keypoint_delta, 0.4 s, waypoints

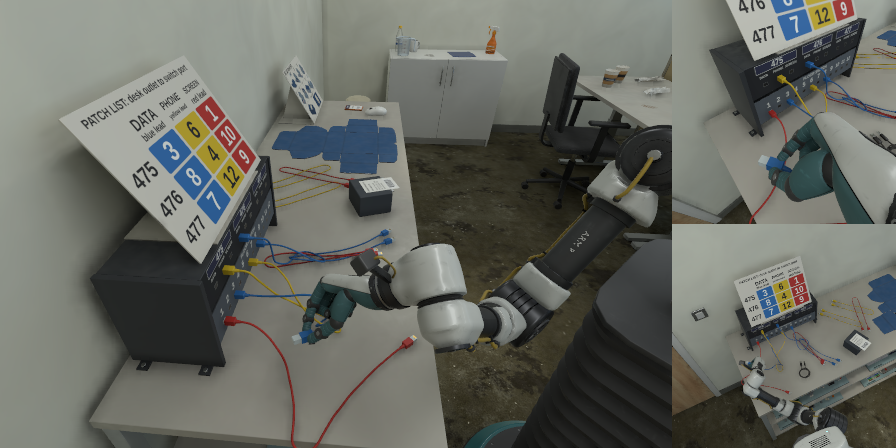R -40 487 387, -55 77 -33, -47 5 88, 2, tips 18 35 124, 16 59 125, 7 45 62, -10 43 56, -22 42 51. Base. Camera 683, 0 58 81, 100 0 0

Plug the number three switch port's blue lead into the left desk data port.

R503497502500501503504501495t500509497i502491497m500500500r501499501l500500500 B519492471
